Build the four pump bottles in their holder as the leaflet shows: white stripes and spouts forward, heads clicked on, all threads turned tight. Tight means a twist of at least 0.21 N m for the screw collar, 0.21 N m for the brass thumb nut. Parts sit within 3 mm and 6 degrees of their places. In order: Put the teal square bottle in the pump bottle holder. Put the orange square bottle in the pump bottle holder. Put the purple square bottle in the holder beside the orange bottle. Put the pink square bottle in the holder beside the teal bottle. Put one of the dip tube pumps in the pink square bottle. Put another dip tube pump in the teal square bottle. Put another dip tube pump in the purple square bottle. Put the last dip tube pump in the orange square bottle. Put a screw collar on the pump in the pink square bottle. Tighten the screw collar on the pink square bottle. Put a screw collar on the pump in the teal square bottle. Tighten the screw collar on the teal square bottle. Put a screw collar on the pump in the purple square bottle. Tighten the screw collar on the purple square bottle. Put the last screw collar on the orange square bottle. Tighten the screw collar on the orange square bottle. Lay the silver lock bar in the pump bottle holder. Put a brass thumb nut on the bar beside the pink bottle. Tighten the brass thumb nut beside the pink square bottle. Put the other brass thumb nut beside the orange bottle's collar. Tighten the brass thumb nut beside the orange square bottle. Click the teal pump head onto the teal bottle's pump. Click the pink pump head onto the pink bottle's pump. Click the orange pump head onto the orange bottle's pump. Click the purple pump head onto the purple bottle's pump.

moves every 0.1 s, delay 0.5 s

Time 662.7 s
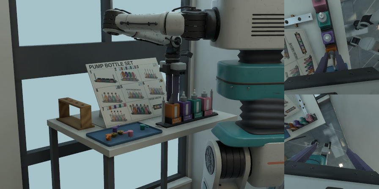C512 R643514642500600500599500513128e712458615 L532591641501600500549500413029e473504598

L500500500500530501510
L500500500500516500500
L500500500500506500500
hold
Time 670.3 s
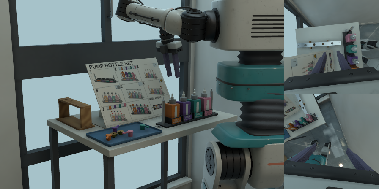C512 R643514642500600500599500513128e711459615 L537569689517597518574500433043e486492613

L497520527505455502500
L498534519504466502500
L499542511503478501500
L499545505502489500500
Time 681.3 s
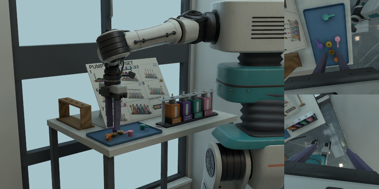C512 R643514642500600500599500513128e711460614 L471606592500600500564500423037e479520519

L500509500
L500505500
hold
hold
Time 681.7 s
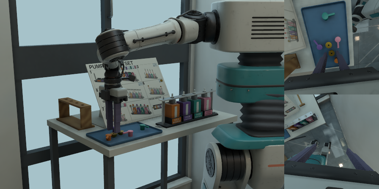C512 R643514642500600500599500513128e711460614 L471610592500600500564500423037e478520521

L500500500500500500462
hold
hold
hold
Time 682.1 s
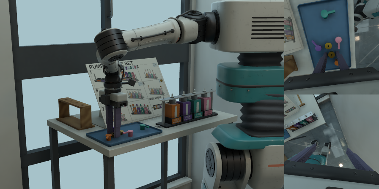C512 R643514642500600500599500513128e711460614 L471614592500600500564500423037e477519522

hold
hold
L500490500
L500477500
L502462501500499500500
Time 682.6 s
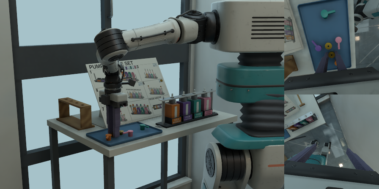C512 R643514642500600500599500513128e711460614 L471614592500600500564500423027e477519522

L504451503500497500500e505499492
L512448509499492500500e499501501
L522452517499486500500e491500514
L533464526499479500500e483497527
L541477532500474500500e478492539
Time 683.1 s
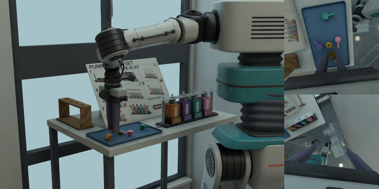C512 R643514642500600500599500513128e711460615 L471607592500600500564500423027e478519520

L545487535500471500500e477489549
L547493536500470499500
L547496537501469499500
L548497537501469499500
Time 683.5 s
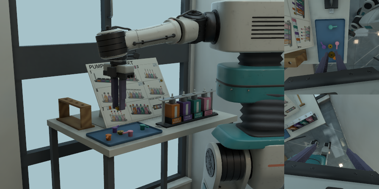C512 R643514642500600500599500513128e711460614 L478585597499600500576501435027e478519521

L548496537501469499500
L548496537501469499500
L548497537501469499500
L548496537501468500500
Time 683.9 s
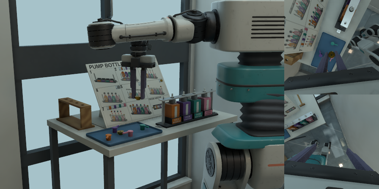C512 R643514642500600500599500513128e711459615 L497580613499600499596501473027e468513542

L547496538501468500500e526483564
L547496538501469499500e531485558
L547496538501469499500e535489553
L548496537501469499500e539492549
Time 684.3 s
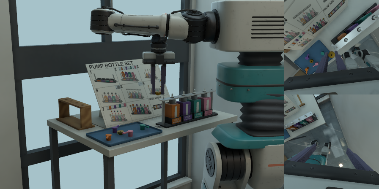C512 R643514642500600500599500513128e711459615 L518579629499600499598501520027e466503572

L547496537501469500500e541495544
L547496538501469500500e543496539
L547496537501469499500e545496534
L547496538502469499500
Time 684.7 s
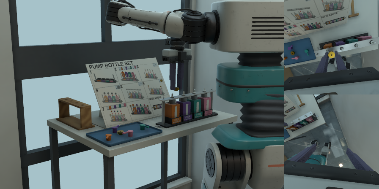C512 R643514642500600500599500513128e711460614 L539577645499600499578501562027e476495601

L547496538502469500500
L546496536501470500500
L540499532501474500500
L532502527501478500500
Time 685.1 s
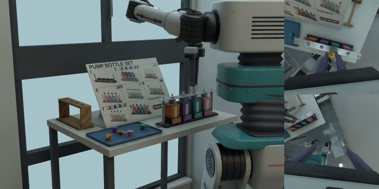C512 R643514642500600500599500513128e711460614 L560575661499600499541501591027e495493622

L521506519502485499500
L511508511502492499500
L503506506501497500500
hold
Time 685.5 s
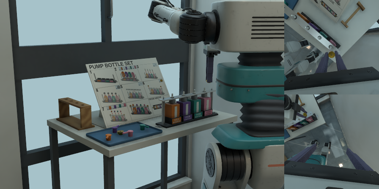C512 R643514643500600500599500513128e711460615 L580574677500600499497501600027e517493634

hold
hold
hold
hold
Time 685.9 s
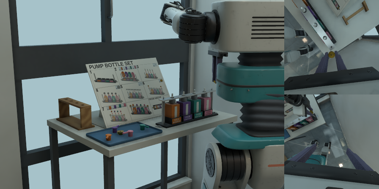C512 R643514642500600500599500513128e711460615 L589576684500600500478500598027e530496638

L495500499
L490501498
L488503498
L489504498
L493506498
L496507499
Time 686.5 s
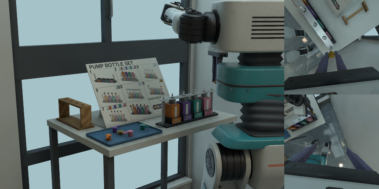C512 R643514642500600500599500513128e711460615 L588577684500600500478500598027e531496638

L498508500
L499507500
L500506500
L501506500
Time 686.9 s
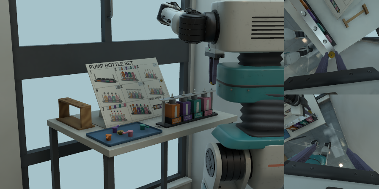C512 R643514642500600500599500513128e711460615 L584578683500600500478500598027e526496637

hold
L500501500
hold
hold
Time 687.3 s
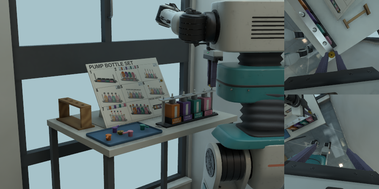C512 R643514642500600500599500513128e711460615 L583581683500600500478500598027e525498637

L500501500
L500502500
L500503500
L500503500500502500500
L500501500500511500500
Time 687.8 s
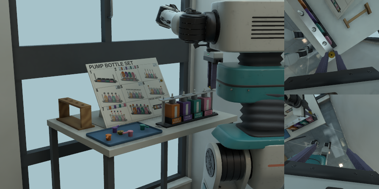C512 R643514642500600500599500513128e711460614 L583583683500600500478500598027e526498637

L500501500500524500500
L500501500500540500500
L500501501500551500500
L500501501500556500500
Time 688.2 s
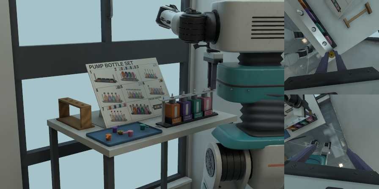C512 R643514642500600500599500513128e711460614 L583584683500600500478500598027e526499637

L500501501500557500500
L500501501500556500500
L500501501500556500500
L500502500499557500500
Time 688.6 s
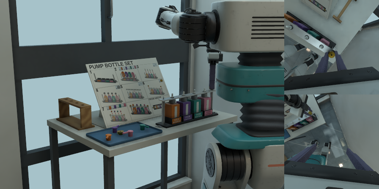C512 R643514642500600500599500513128e711460615 L583584683500600500513500599027e525500637

L500502500499557500500
L500502500500557500500
L500502500500556500500
L500502500500556500500e502500501
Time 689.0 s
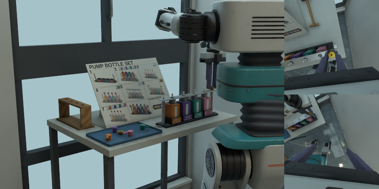C512 R643514642500600500599500513128e711460614 L583584683500600500589500546027e525502638

L500502500500557500500
L500502500500557500500
L500502500500557500500
L500502500500557500500
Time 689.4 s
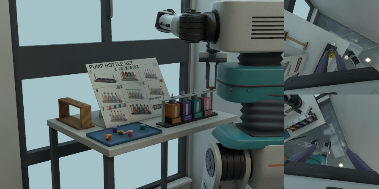C512 R643514642500600500599500513128e711460615 L583584683500600500593500463027e524504638

L500502500499556500500
L500502500499556500500
L500502500500557500500
L500502500500557500500
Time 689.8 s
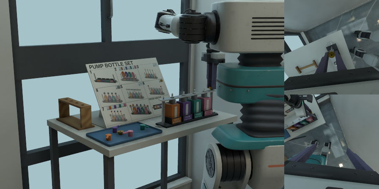C512 R643514642500600500599500513128e711460614 L583584683500600500532500405027e524504638

L500502500500556500500
L500502500500556500500
L500502500499557500500
L500502500499557500500
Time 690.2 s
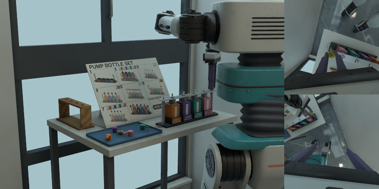C512 R643514642500600500599500513128e711460614 L583584683500600500450500414027e524505638

L500502500500555500500
L500502500500545500500e499498499
L500502500500532500510
L500502500500517500508
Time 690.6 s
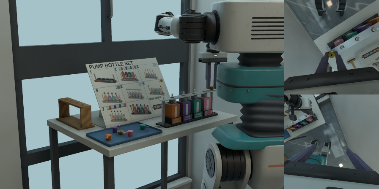C512 R643514642500600500599500513128e711460614 L583584683500600500402500482027e524507637

hold
hold
hold
hold
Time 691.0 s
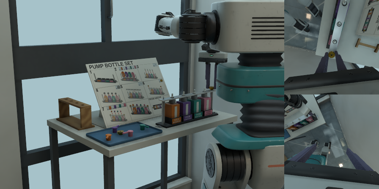C512 R643514642500600500599500513128e711460614 L583584683500600500415500553027e524507637

L500499500500498500500
L500499500500488500500
L500500500500476500500
L500500500500461500500
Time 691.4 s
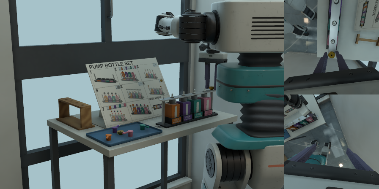C512 R643514643500600500599500513128e711460614 L583584683500600500420500560035e524507637

L500500500500449500500
L500500501500445500500
L500500500500444500500
L500500500500444500500
L500500500500444500500
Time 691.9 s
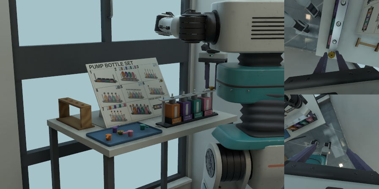C512 R643514642500600500599500513128e711460614 L583584683500600500410500545035e524507638

L500500500500444500500
L500500500500444500500
L500500500500444500500e500496500
L500500500500444500500
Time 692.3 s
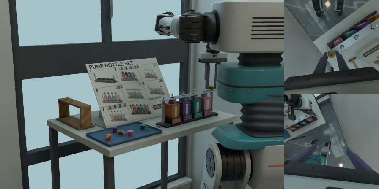C512 R643514642500600500599500513128e711460614 L583584683500600500406500466035e524506638

L500500500500444500500
L500501500500444500500
L500500500500444501500
L500500500500444501500
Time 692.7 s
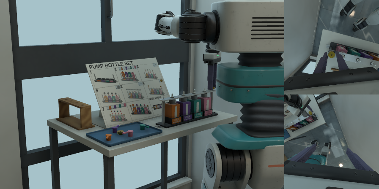C512 R643514642500600500599500513128e711460614 L583584683500600500463500407035e524506638

L500500500500444500500e501494500
L500500500501444500500
L501499500501444500500
L501500499500444500500
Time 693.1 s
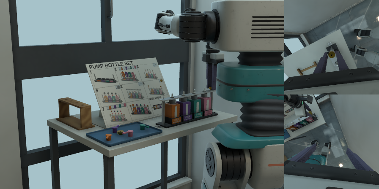C512 R643514642500600500599500513128e711459615 L583584683500600500546500411035e524505638

L500500500500444500500
L500500501500444500500
L500500500500444500500
L500500500500444500500
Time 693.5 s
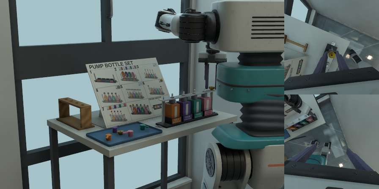C512 R643514642500600500599500513128e711460615 L583584683500600500597500476035e524503638

L500500500500444500500
L500500500500446500500
L500500500500456500500
L500500500500468500465
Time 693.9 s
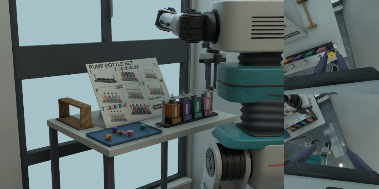C512 R643514642500600500599500513128e711460615 L583584683500600500582500558035e525502638

L500500500500483500500
hold
L500500500499499500500
hold
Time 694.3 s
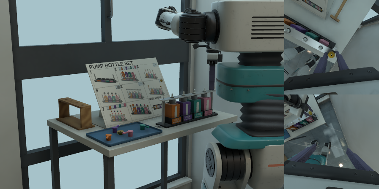C512 R643514642500600500599500513128e711460615 L583584683500600500511500599035e525501637

L500500500500500500500
hold
hold
L500500500500512500500
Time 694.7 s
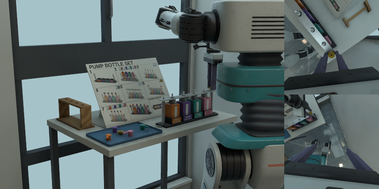C512 R643514642500600500599500513128e711460615 L583584683500600500481500598027e525500637

L500500500500526500500
L500500500500540500500
L500500500500551500500
L500500500500556500500e500500500
